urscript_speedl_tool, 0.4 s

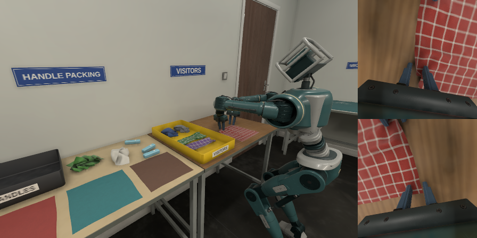R 465 487 1375, -12 98 -13, -62 3 79, 28. L 348 490 1266, 17 98 7, 59 -5 -80, 28. Base. Camera 1287, -1 30 95, 100 2 0

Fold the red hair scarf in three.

speedl(in_tool([-0.003, -0.002, 0.016, 0.00, 0.00, 0.00]), a=5) # right
rq_move(190) # right
speedl(in_tool([-0.003, 0.005, 0.015, 0.00, 0.00, 0.00]), a=5) # left
rq_move(191) # left
set_base([0.000, 0.000, 0.000])
